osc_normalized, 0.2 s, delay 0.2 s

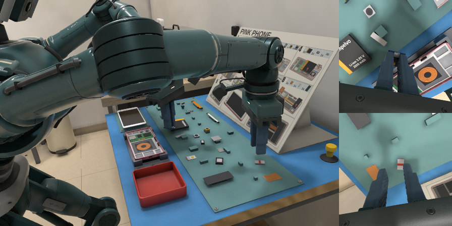R 548 -308 57, 1 -1 -100, 28 96 -1, 25. L 401 -109 62, 3 1 -100, -81 -58 -3, 8. Base. Camera 222 -735 376, 26 88 -40, 95 -31 -9

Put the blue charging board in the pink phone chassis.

[0.000, 0.000, 0.000, 0.000, 0.000, 0.000, 0.55, -0.167, -0.126, -0.049, 0.005, 0.001, -0.350, 0.89, 0.000, 0.000, 0.000]
